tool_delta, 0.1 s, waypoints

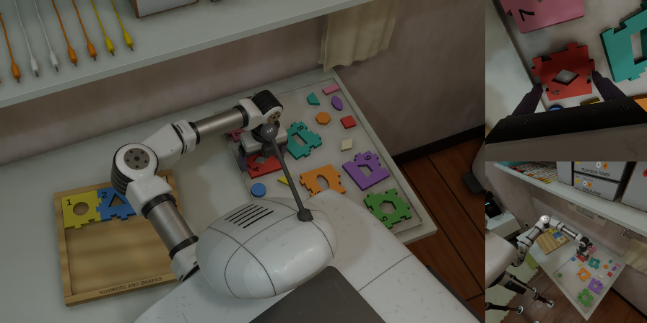R 60 1402 956, 0 100 1, 93 0 36, 96. Base. Camera 1426, 0 83 56, 100 -1 0

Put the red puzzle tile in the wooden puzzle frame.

R500500502500499501500 B499499500
